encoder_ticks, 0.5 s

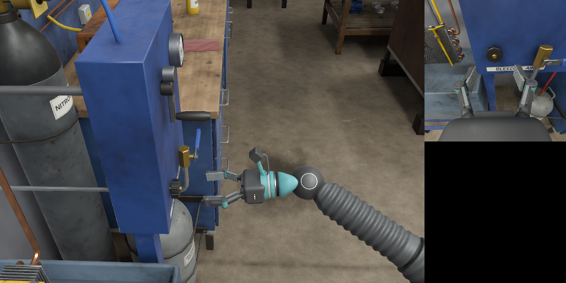R joints 7 -14 84 53 39 -49, 561 57 1058, 91 40 -10, 40 -92 0, 74. Torso joints 45. Camera 242 635 1711, 37 -70 -61, -89 -45 -3
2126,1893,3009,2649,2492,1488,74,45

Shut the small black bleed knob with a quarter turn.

2062,1960,2994,2739,2374,1392,64,45
